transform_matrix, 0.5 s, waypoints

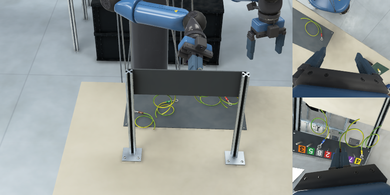R 558 -67 1058, 92 -34 -18, 24 87 -42, 5. L 424 237 981, 7 0 -100, 0 100 0, 94. Camera 1591 -523 1935, -73 21 -65, 30 96 -2
right matrix: -0.301 0.241 0.922 0.558 -0.349 0.873 -0.342 -0.067 -0.888 -0.425 -0.179 1.058; gripper: 0.005
left matrix: -0.998 0.002 0.069 0.424 0.002 1.000 0.004 0.237 -0.069 0.004 -0.998 0.981; gripper: 0.094

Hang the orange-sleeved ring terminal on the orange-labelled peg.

right matrix: -0.300 0.254 0.920 0.513 -0.331 0.876 -0.350 -0.187 -0.895 -0.410 -0.179 1.058; gripper: 0.000
left matrix: -0.998 0.002 0.069 0.424 0.002 1.000 0.005 0.236 -0.069 0.005 -0.998 0.982
